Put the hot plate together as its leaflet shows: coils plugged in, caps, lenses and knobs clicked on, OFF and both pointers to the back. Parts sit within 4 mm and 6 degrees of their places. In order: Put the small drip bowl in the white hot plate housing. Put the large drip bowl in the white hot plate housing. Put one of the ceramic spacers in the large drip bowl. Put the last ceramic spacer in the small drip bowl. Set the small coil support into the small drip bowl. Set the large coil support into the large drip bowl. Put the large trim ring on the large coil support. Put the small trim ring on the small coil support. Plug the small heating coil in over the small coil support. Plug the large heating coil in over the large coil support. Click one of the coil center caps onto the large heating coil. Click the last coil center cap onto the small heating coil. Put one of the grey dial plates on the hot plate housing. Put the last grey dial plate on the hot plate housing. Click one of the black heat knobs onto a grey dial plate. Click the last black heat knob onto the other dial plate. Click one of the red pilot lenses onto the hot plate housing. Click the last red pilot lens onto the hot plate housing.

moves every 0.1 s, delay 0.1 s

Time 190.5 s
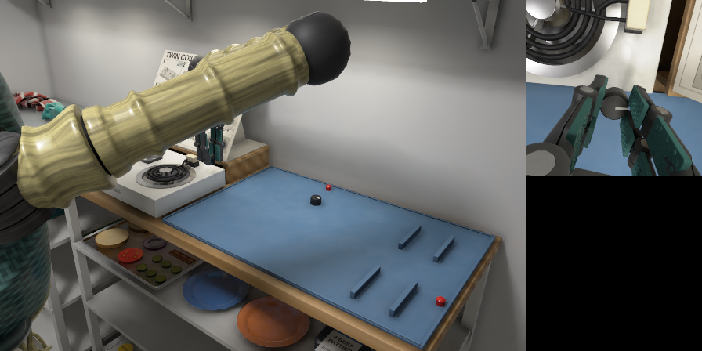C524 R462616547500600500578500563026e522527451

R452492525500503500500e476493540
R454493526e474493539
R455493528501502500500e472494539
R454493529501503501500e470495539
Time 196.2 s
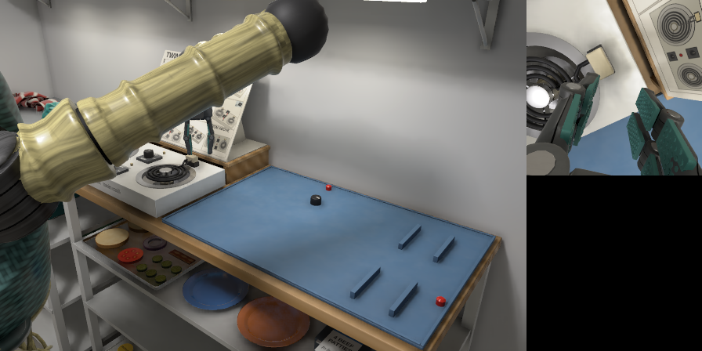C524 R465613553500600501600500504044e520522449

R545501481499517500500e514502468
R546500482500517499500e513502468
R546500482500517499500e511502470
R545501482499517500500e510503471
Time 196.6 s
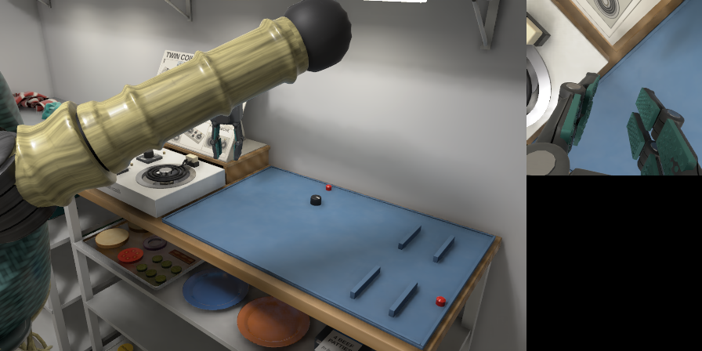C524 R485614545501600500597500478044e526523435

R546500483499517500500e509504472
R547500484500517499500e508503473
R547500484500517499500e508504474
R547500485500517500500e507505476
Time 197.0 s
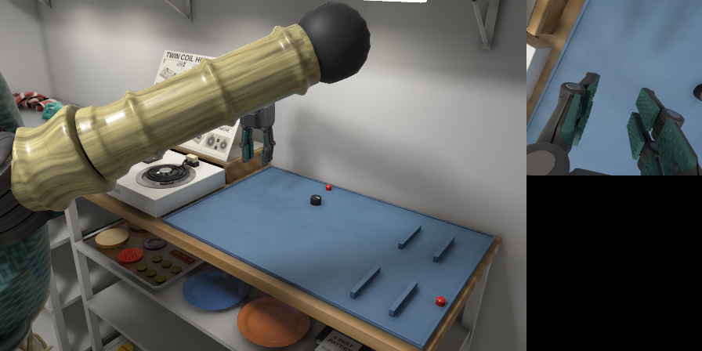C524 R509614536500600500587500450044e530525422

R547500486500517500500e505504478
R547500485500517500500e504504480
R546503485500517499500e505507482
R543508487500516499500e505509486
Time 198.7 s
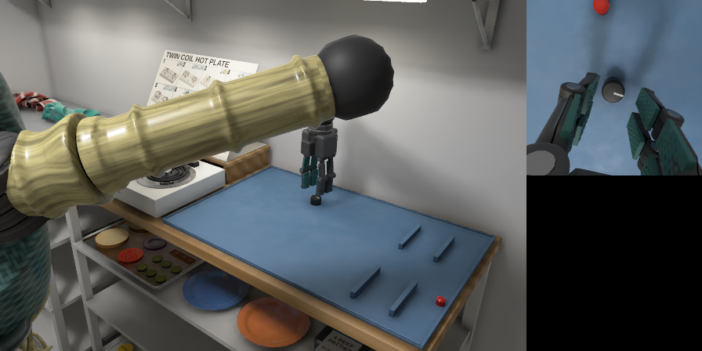C524 R540630526500600499561499421044e535534412

hold
R499507501500501500500
R499514501500502500500
R500516501
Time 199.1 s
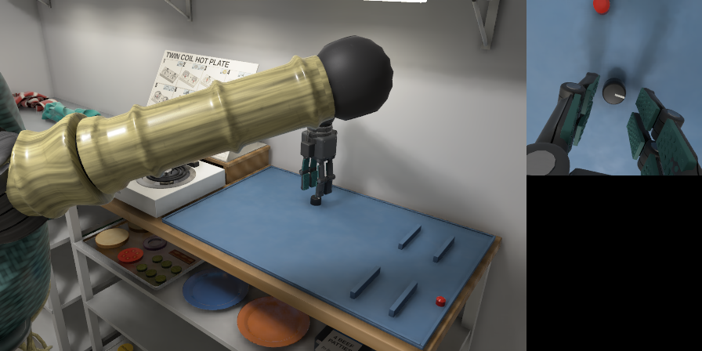C524 R540633526500600499560500420044e535535413

R500514501
R499511500e502508502
R499508500
R500505500
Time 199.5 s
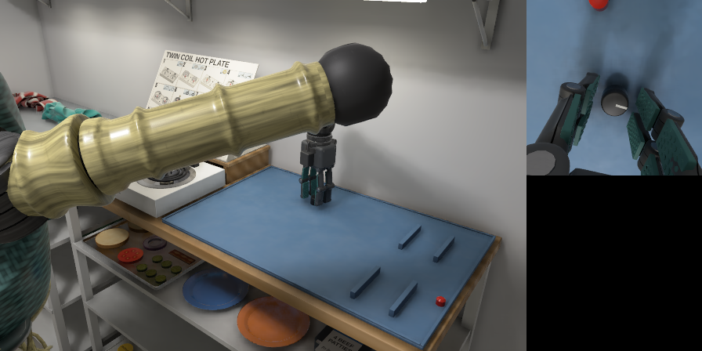C524 R540638526500600499559499420044e536537414

hold
hold
hold
R499499500500500500460
R500500500500500500460
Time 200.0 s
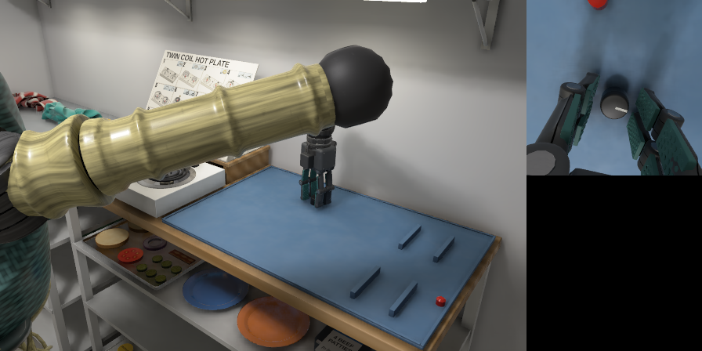C524 R540639526500600499559500420043e536538414

R500500500500500500460
hold
R499494500
R498483500
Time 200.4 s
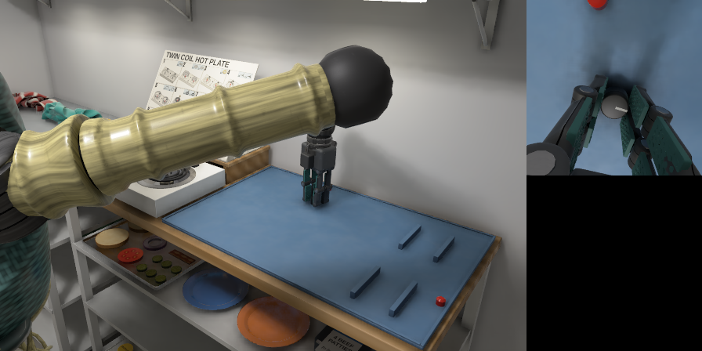C524 R540638526500600499559500420027e536537414

R490475502500497500500
R476474504500492500500e497489500
R464479506499487500500e497491503
R457488508499484500500e496491509
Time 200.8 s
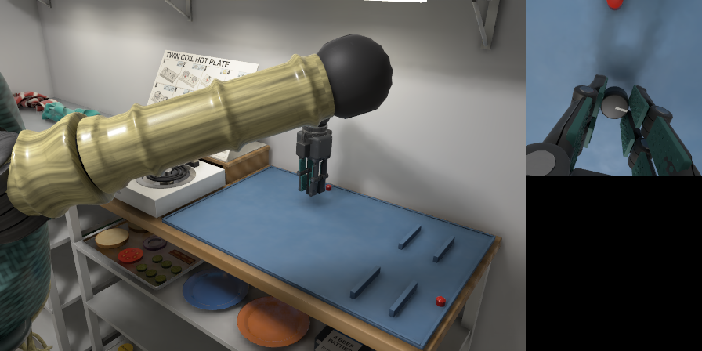C524 R533628527500600500566500425027e534532414

R453493508500483500500e496492512
R452493508500482500500e496493513
R452492508500482501500e495493515
R453493508500482501500e494493517
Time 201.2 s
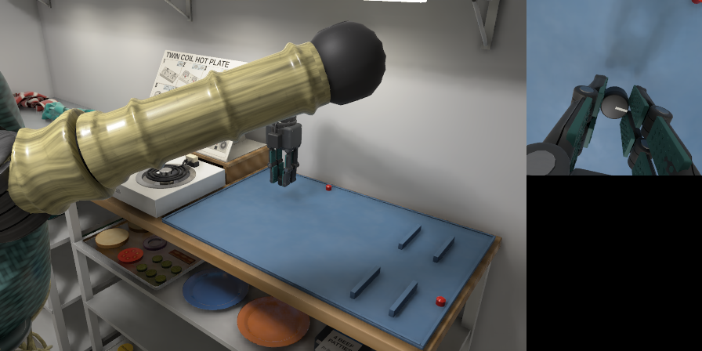C524 R512625531501600499584499445027e532528420

R453493508500483500500e494494518
R452493508500483500500e494494519
R452494508500482501500e493494521
R452493509500482501500e492494523
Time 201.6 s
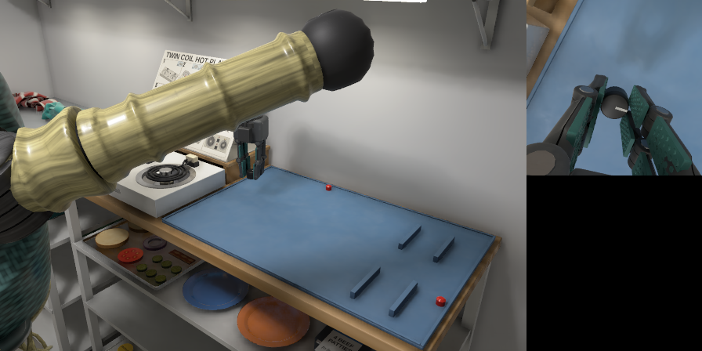C524 R491622535501600500595499470027e529525429

R452494508500482501500e491494524
R453493508500483501500e490494524
R453493508500483500500e489494526
R452493508500482500500e487495528
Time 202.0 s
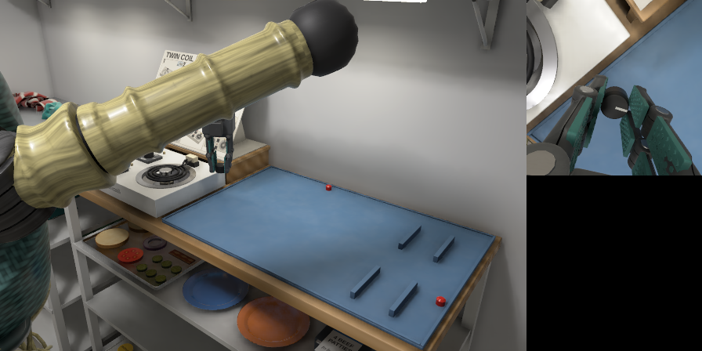C524 R470619538500600500600500497027e524522440

R452494508500482501500e486495528
R452493508500483501500e485495529
R453493508500483500500e484496530
R453493508500482500500e483497530
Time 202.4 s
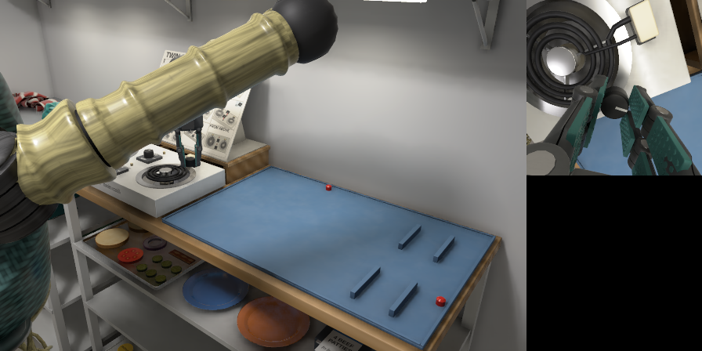C524 R447615543501600500596499527027e517520453

R452493508500482501500e482498530
R453493508500482501500e480497530
R453494507500482501500e479498530
R452494507500483500500e478499531
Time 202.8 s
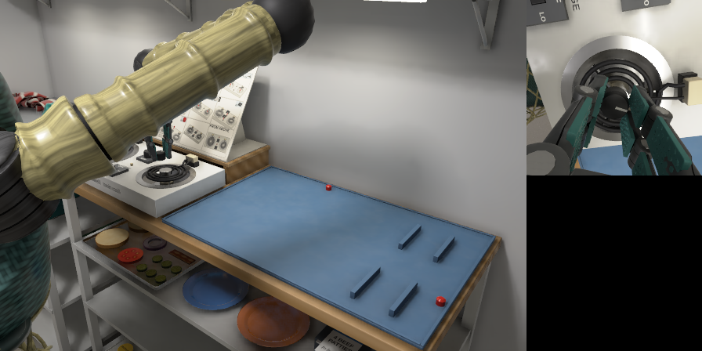C524 R428613546500600500587500550027e508518467

R452493508500483500500e476499531
R453494509500483501500e475500530
R457500508500484501500e476504529
R463510506500486501500e480508526
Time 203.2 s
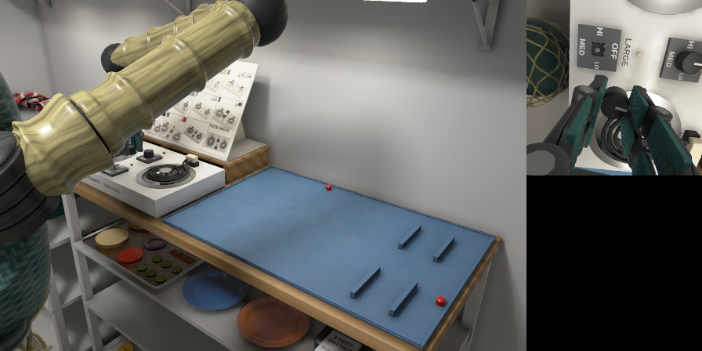C524 R407610549500600499571500571027e497518481

R476518504500491500500e486511520
R490520502501496500500
R498516500
hold
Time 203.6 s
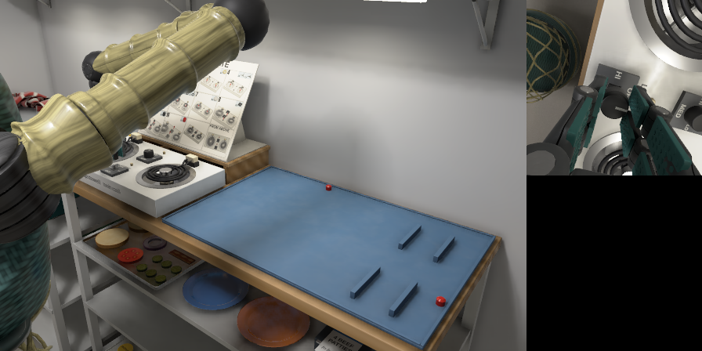C524 R398618551500600499562500579027e493522487

hold
hold
hold
R500503499
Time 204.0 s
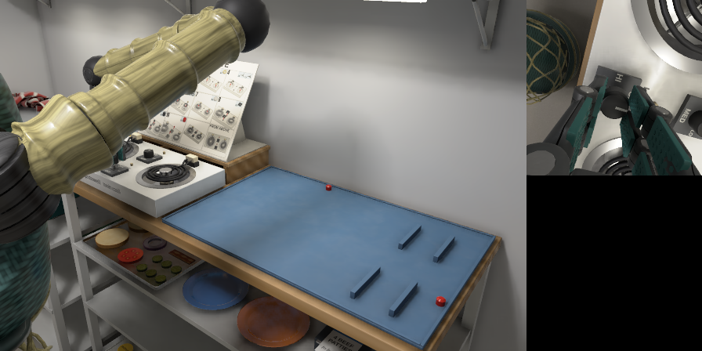C524 R398618551500600500562500578027e493522487

R500505498500501501500
R500505499
R501505500
R500507500
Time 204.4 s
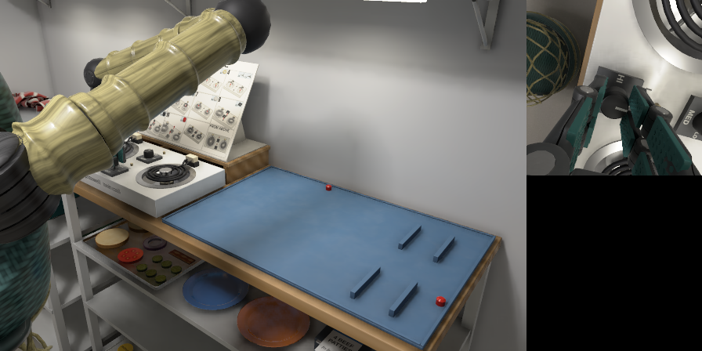C524 R398620550499600500563501578027e493523487

R500509500e501507503
R500508500
R500507500
R500505500
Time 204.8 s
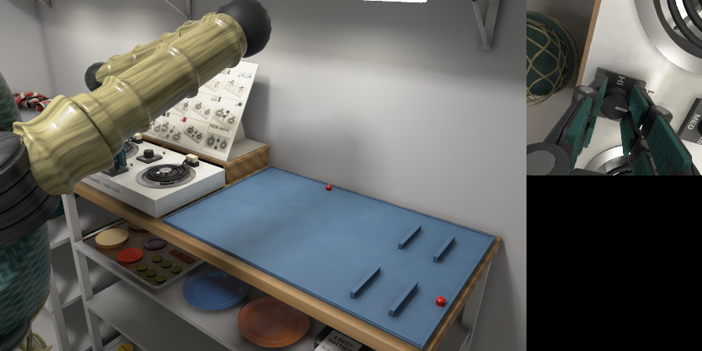C524 R398623550499600500563501578027e494525488

hold
hold
R500501500
R500499500
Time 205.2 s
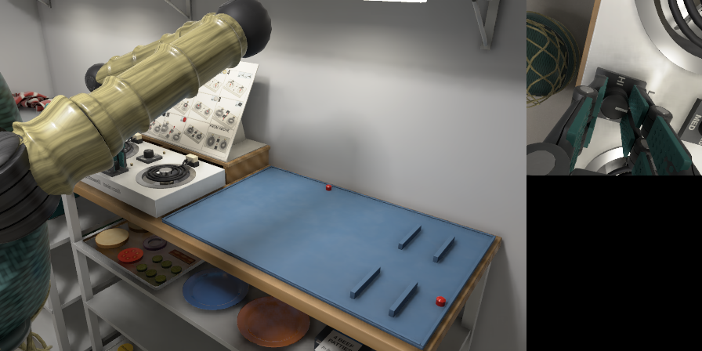C524 R399623550499600500563500578027e494525488

R500498500
hold
hold
R499498500500500500515
R499498500500500500509
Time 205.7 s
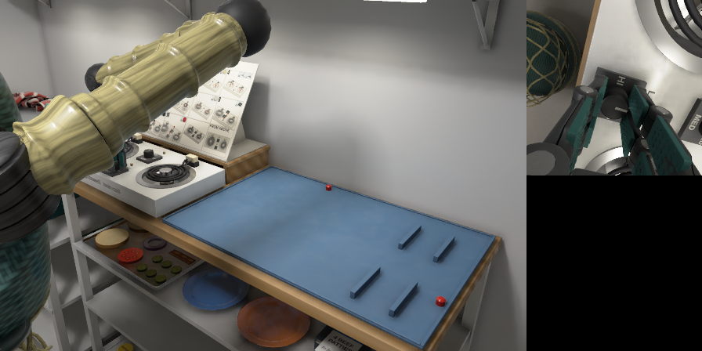C524 R399623550499600500563500578027e493525488

hold
R500500500
R501495500
R501485500e501494496
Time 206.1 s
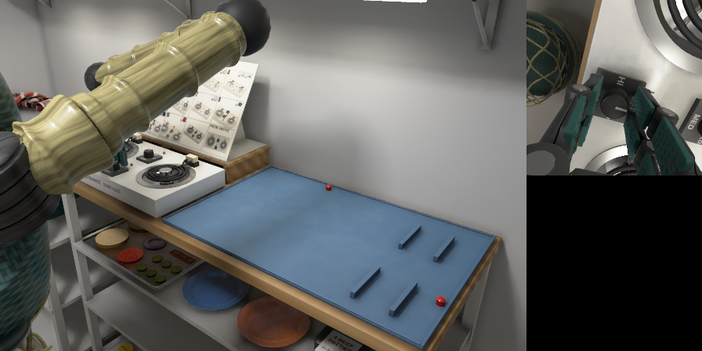C524 R399622550499600500563501578036e493524488

R509478499e507492489
R525479497e517493479
R539486496e525497472
R548495494e528502469
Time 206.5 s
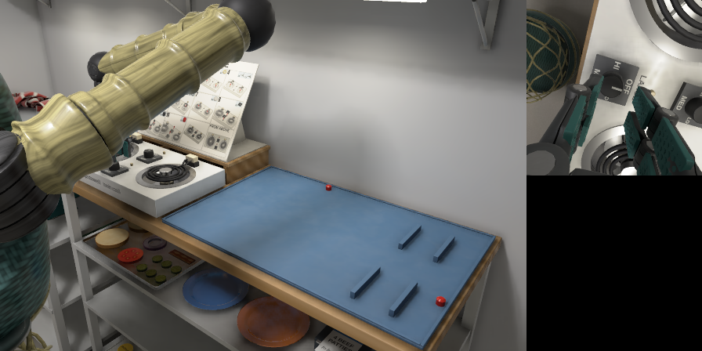C524 R406614550499600500563500578036e500521479

R550501494e529506468
R550502495e527507468
R551502495e525507468
R552502495e524507467
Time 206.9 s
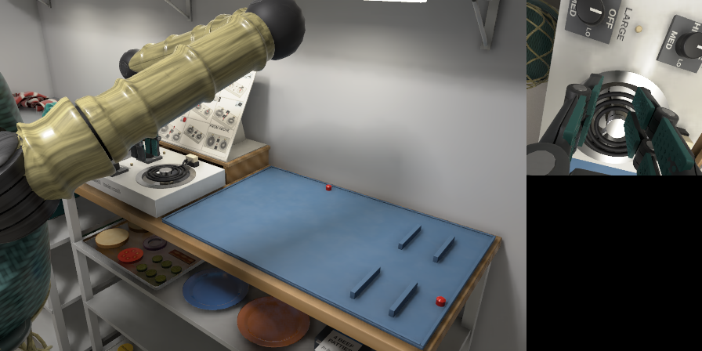C524 R428614547499600500563501578036e513524464

R550502496e521507469
R551502497e519507470
R550502497e518508471
R551502497500500499500e516508472
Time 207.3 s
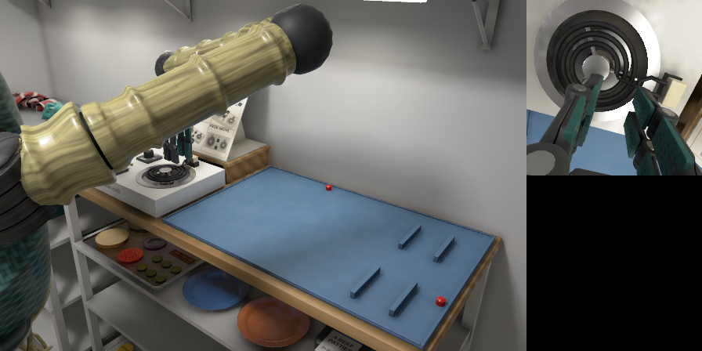C524 R454615545499600500563501578036e522528450

R551503498e514508474
R551503499e512508476
R551502500e511508477
R550502501e509508481
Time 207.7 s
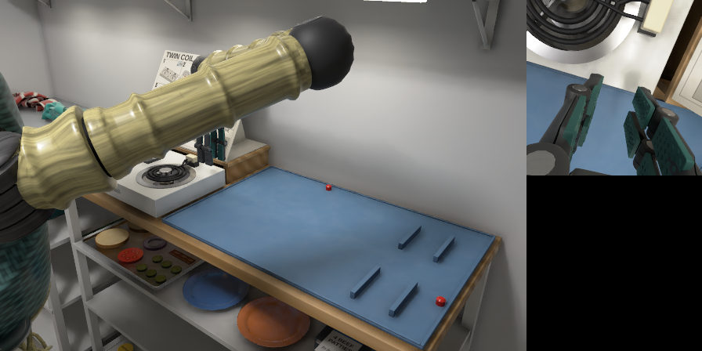C524 R475616544499600500563501578036e528532438

R551502502e508508483
R551502502e507508485
R550502503e506508487
R551502503e505508490
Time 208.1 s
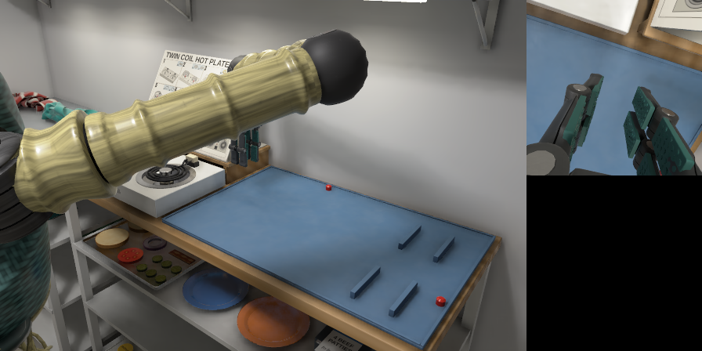C524 R498617545499600499563501578036e532536431

R550502503e504507492
R550502504e503506495
R551502504e503508496
R551502503e503509497
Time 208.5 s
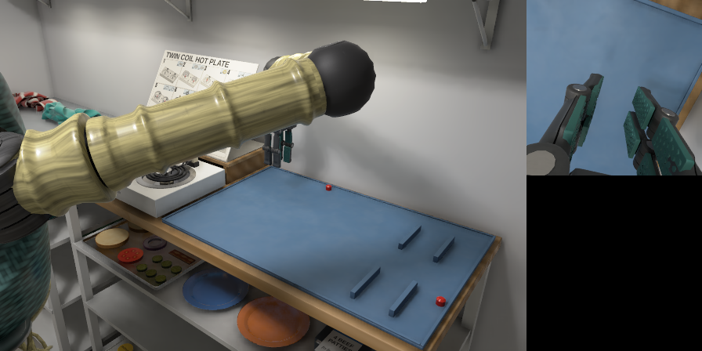C524 R520619546499600499563501578036e533539429

R551502503e502508500
R549502504e501507503
R544507504e501510505
R535516504
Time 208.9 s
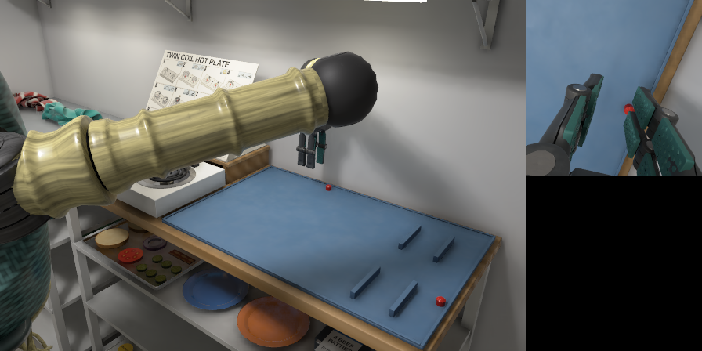C524 R545621547499600499563501578036e534543429

R523522503
R510522502
R501515501
R498507500
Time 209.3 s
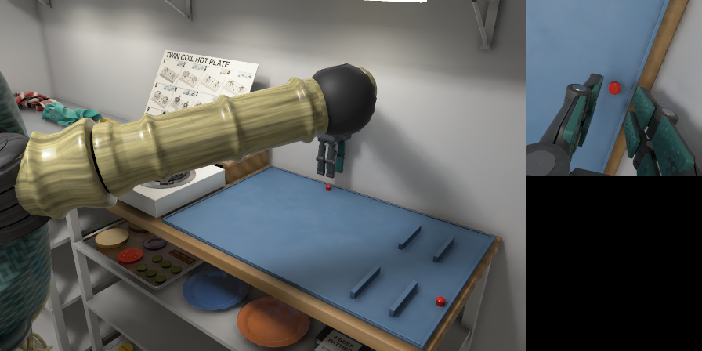C524 R552629548499600499563501578036e534548432

hold
hold
hold
R499503500500500500488
R499507500
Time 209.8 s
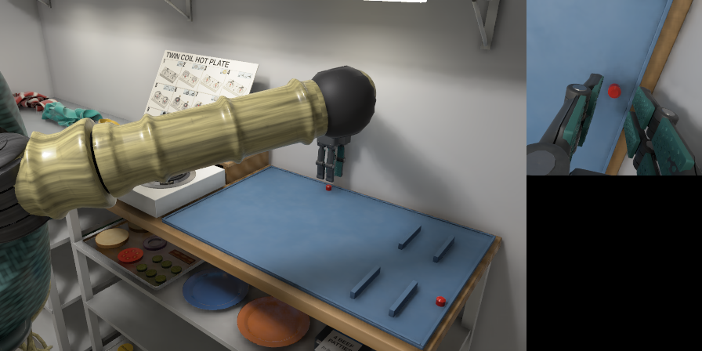C524 R552630548500600500563500578036e534548432

R500513501
R500516501e501510501
R499515500
R499512499
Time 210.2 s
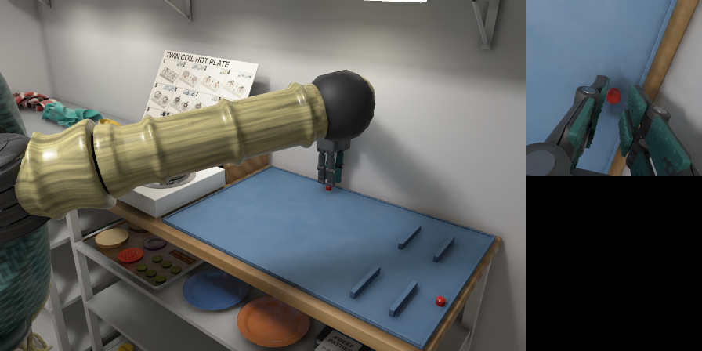C524 R552637548500600499563501578024e535551432

R500506500
hold
hold
hold
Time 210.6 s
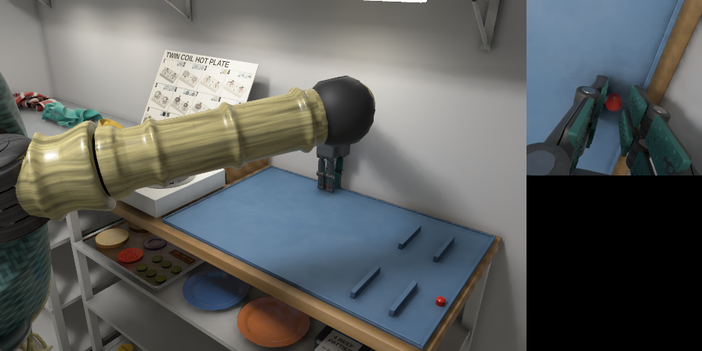C524 R552639548500600499563501578024e535552433

R499500500500500500476
hold
hold
hold
R499493500
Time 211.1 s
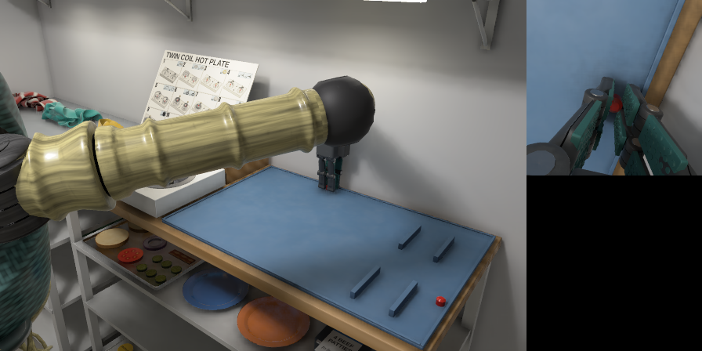C524 R552639548500600499563501578013e535552433

R498483500
R490475498e500489493
R475474495e500486490
R462479493e500485489
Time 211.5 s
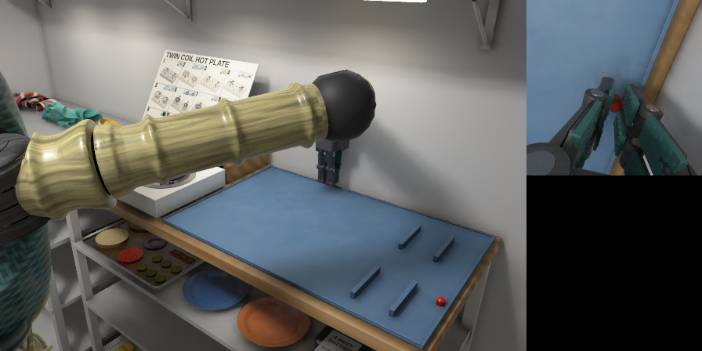C524 R549631547500600500563500578012e535547430

R453486492e500488490
R449490492e500490492
R448492491e499490495
R447492491e498490498
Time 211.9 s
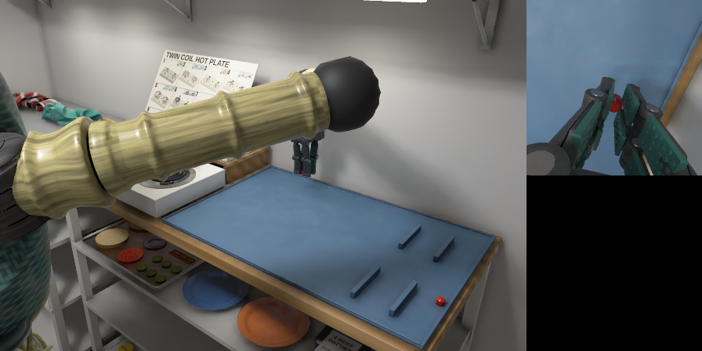C524 R528625544501600500563500578012e535541426

R447493492e498492500
R447493495e497491504
R447492499e495490511
R447492503e493490517
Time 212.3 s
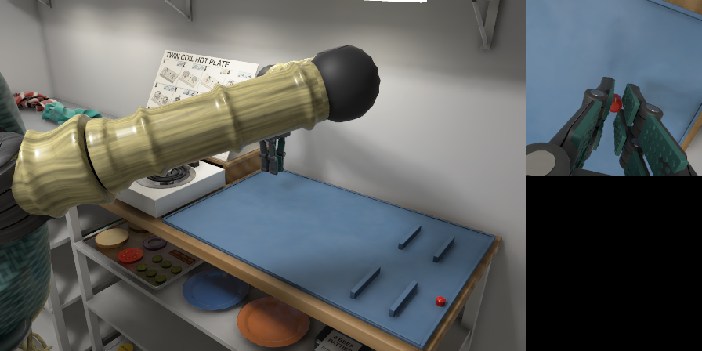C524 R502621541500600500563500578012e533537428

R447492507e491489522
R448491512e490491526
R450491516e487491532
R451492520e485492535
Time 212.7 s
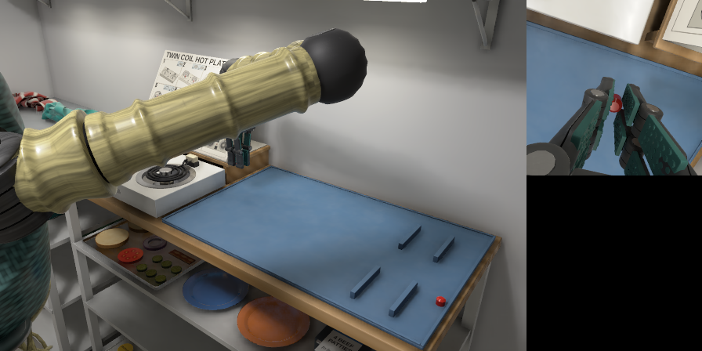C524 R482618545500600500563500578012e528532440

R453492524e482492538
R456492528e480493540
R458492531e478494540
R459492532e476495540
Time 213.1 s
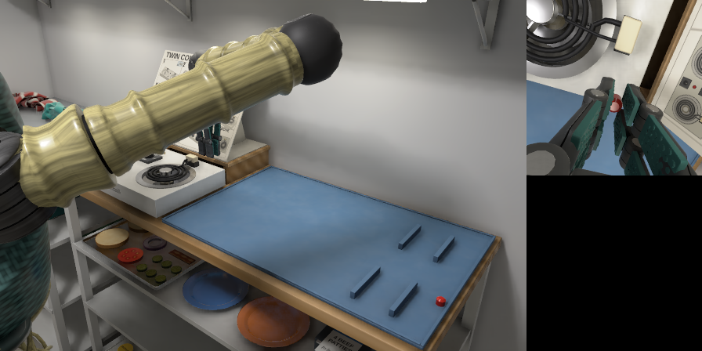C524 R462614556500600499563501578012e519529457

R459491533e474496540
R460492534e473497539
R460493533e471498538
R460494533e470499536
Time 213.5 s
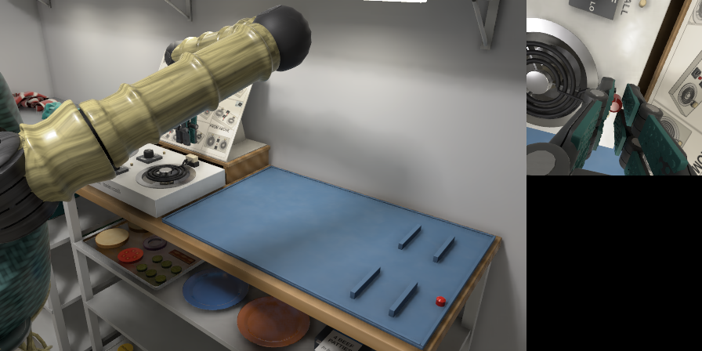C524 R444611571500600499563501578012e507527475

R461498532e470502535
R468509527e475507530
R479524518e484513522
R490530509e493515513
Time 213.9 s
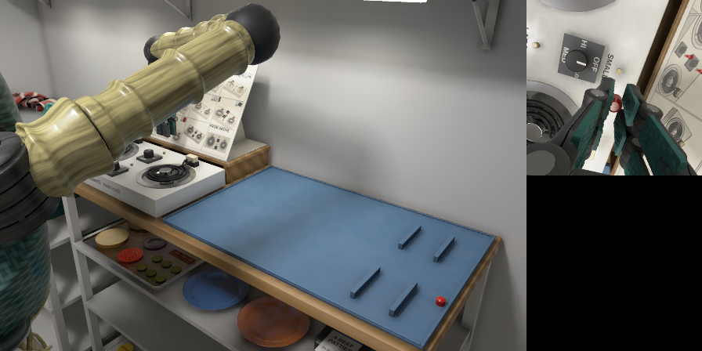C524 R428613584500600499563501578012e495531489

R498526502e499513506
R500517500e502510502
R500506499
R500501500
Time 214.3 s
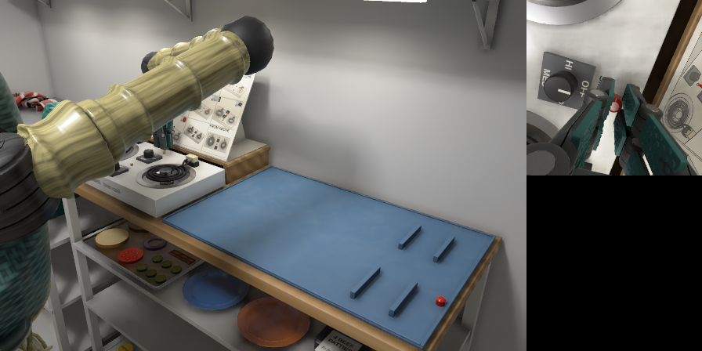C524 R427622586500600500563501578012e495535491

R500500500
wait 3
R500500499
hold
hold
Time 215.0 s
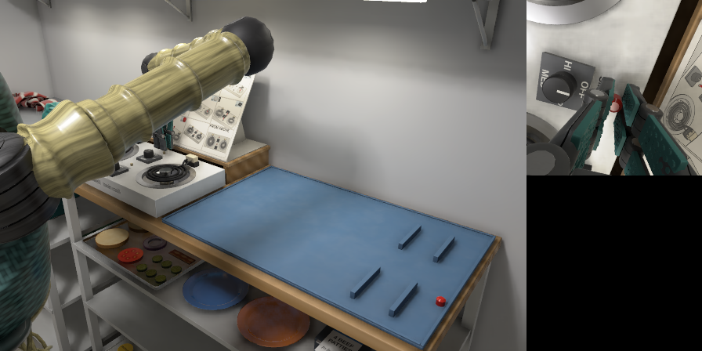C524 R427622585500600500563500578012e495535491

hold
R500503500
R500505500
R500506500
R500506500
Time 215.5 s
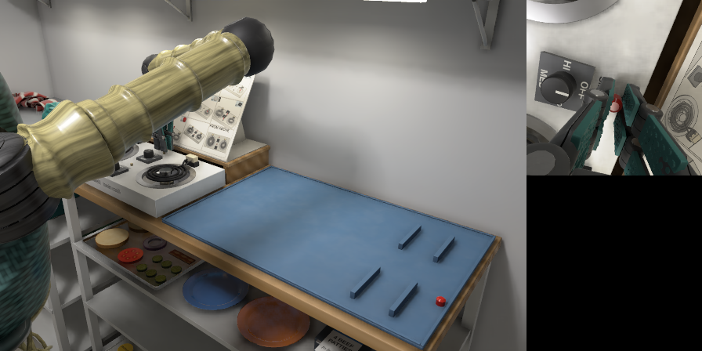C524 R427624585500600500563500578012e495535491

R499507500
R500510500
R500507500
hold
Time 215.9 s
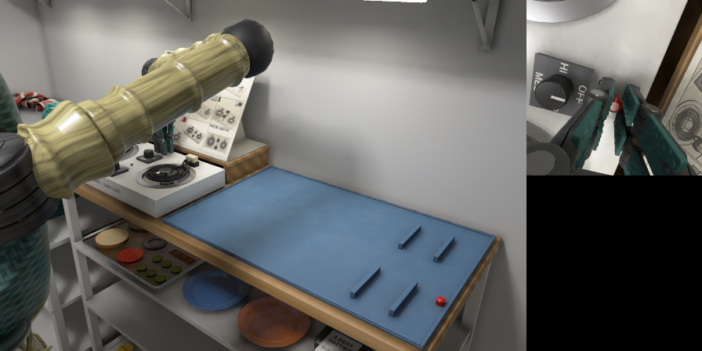C524 R427626585500600500563501578013e495536491

hold
R500501500
R500499500
hold
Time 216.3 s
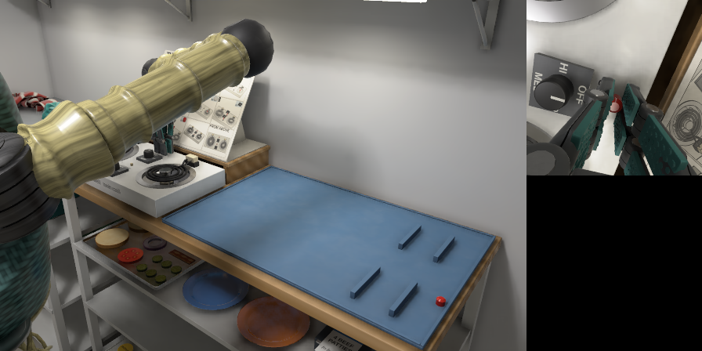C524 R427626585500600500563501578012e495536491

hold
R500499500500500500514
R500499500500500500511
hold
hold
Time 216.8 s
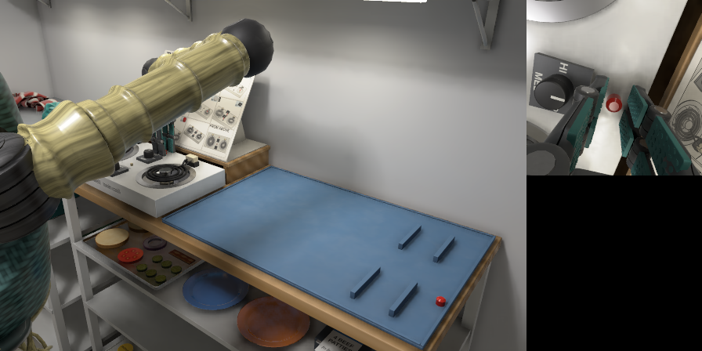C524 R427626585500600500563500578024e495536491

R500494500
R500483500e502494496
R504473495e506489490
R512467488e511483482
